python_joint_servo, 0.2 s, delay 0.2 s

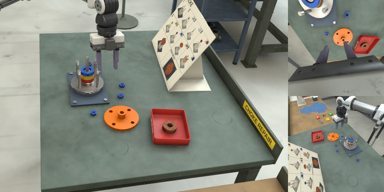R joints -25 101 83 96 73 85 22, 709 -256 189, -2 -19 -98, 100 -8 -1, 48. Torso joints 661. Base. Camera 323 -1219 896, 39 68 -62, 90 -43 10
arm.servo_j([-0.440, 1.770, 1.451, 1.683, 1.279, 1.486, 0.383])
arm.gripper.move(0.048)
torso.move(0.661)
base.move(0.000, 0.000, 0.000)

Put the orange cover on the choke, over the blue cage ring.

arm.servo_j([-0.121, 1.722, 1.593, 1.391, 1.387, 1.546, 0.797])
